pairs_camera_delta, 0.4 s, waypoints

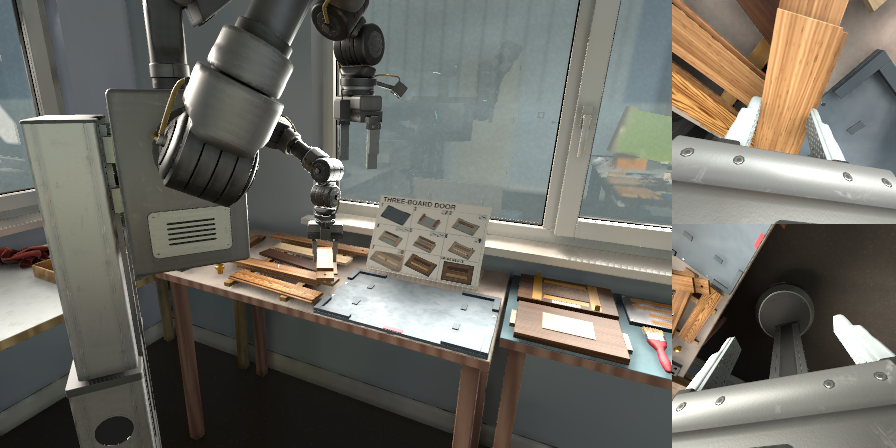R 42 -132 807, -1 95 30, 42 28 -86, 110. L -36 111 1306, -2 96 28, 100 1 4, 52. Base. Camera 593, 0 -95 -30

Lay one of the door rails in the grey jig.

R: position x=-1 y=+0 z=+0 | L: position x=+61 y=+23 z=-48 rotation rx=-0.6 ry=+20.6 rz=+5.7 grip=-10 | base forward=+0 left=+0 turn_left=+0.0
